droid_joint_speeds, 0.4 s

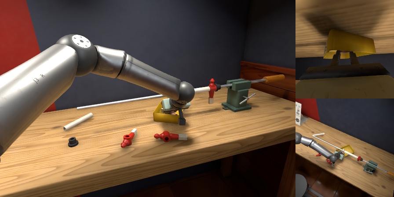R joints 23 69 -51 78 -66 -63 70, 597 -502 41, 76 -8 -64, 7 100 -4, 28. Torso joints 480. Base. Camera -100 -237 383, 92 -20 -35, -24 -97 -7

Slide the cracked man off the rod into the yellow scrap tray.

[0.00, 0.00, 0.00, -0.01, -0.01, -0.01, 0.02, 0.64, 0.000, 0.000, 0.000, 0.000]
